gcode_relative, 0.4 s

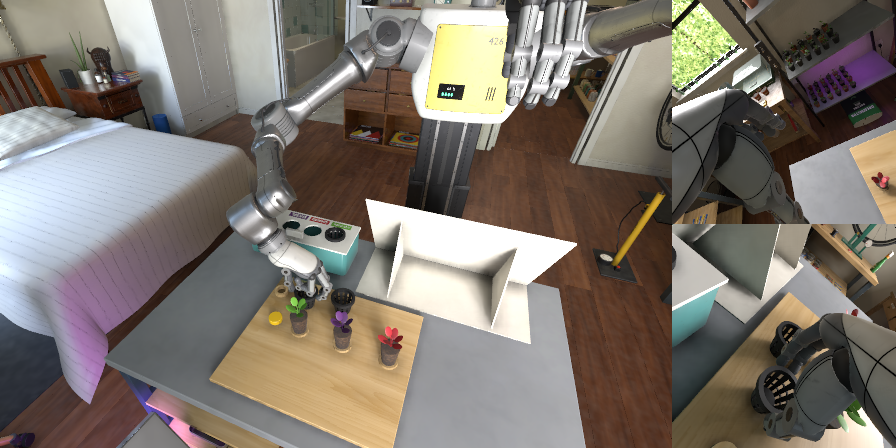R 616 -340 62, 0 1 -100, 9 100 1, 56, tips 13 15 134, 26 87 136, 7 86 135, -11 43 71. L 675 -35 574, 0 0 -100, -100 0 0, 104, tips 9 10 133, 25 -112 135, 6 -113 135, -11 -113 131. Base. Camera 1154 -154 681, -78 -17 -60, -21 98 0

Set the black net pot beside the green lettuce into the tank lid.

T1 G91 G1 X0.0 Y0.0 Z0.0 A0.0 B0.0 C0.0 S39.0
T1 M100 (thumb) -0.6 -2.4 0.0
T1 M100 (index) 0.0 -2.7 0.0
T1 M100 (middle) 0.0 1.8 0.3
